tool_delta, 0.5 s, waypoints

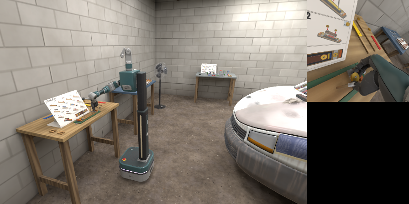R -697 722 1789, 1 100 0, -30 1 95, 19, tips 14 29 124, 24 64 125, 6 62 125, -10 42 56, -22 42 51. Base. Camera 768, 0 33 94, 100 0 0

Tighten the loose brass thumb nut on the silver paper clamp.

R501500500500500487506t499497500i500503500m500502500r500500500l501499501 B500500501
